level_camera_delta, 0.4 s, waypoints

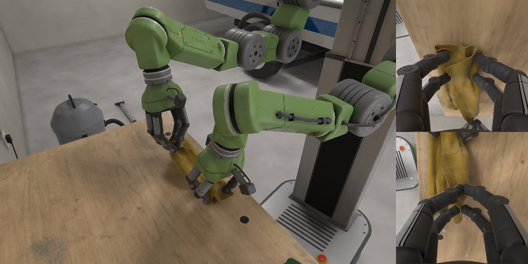R -72 407 533, 12 98 -17, -79 -1 -61, 0, tips 18 -2 147, 18 7 148, -18 5 148, -18 -10 148. L 19 462 442, -16 95 26, -86 0 -52, 35, tips 18 25 146, 18 -25 147, -18 -26 147, -18 25 147. Camera 1364, -1 58 82, 100 3 0

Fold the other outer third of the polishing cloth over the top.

R527500527501481499500t500532478i500455465m500455464r500544467 L500500500500500500501i500499500m500500500r500500500
